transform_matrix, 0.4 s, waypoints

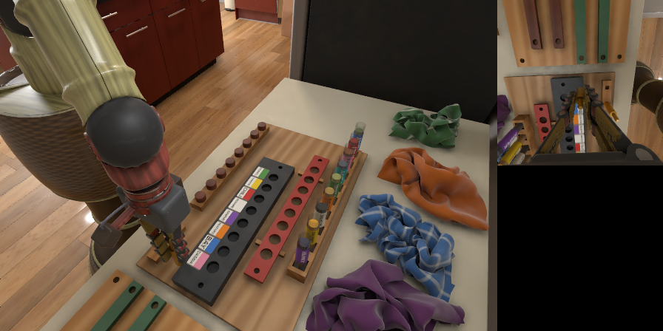R 529 -333 114, -2 1 -100, -98 21 2, 16. Camera 759 -543 595, -25 67 -70, 95 31 -4
matrix: -0.208 -0.978 -0.018 0.529 -0.978 0.208 0.007 -0.333 -0.003 0.020 -1.000 0.114; gripper: 0.016

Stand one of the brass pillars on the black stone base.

matrix: -0.200 -0.980 -0.007 0.575 -0.980 0.200 0.004 -0.350 -0.002 0.007 -1.000 0.095; gripper: 0.009
